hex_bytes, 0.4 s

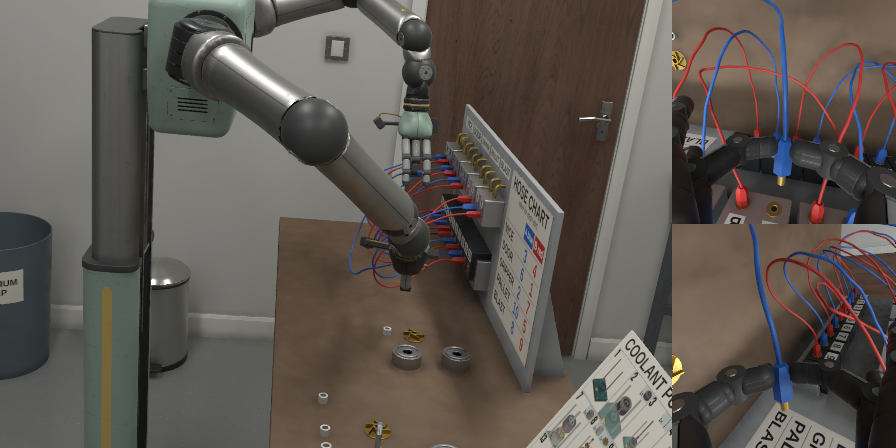R 214 675 1653, 14 56 82, 7 -83 56, 8, tips 0 -15 127, 23 87 141, 0 10 130, -23 78 145. L 225 561 1912, 3 99 -16, -4 16 99, 7, tips 0 13 128, 23 -78 145, 0 -12 133, -23 -77 145. Base. Camera 818, 3 34 94, 100 -9 0

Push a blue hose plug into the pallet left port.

4F979CB556EE8E8728FFF8008008008008008008007F77F28008008005A682399F7A58248A4FFF800800800800800800800800800800800800800800800
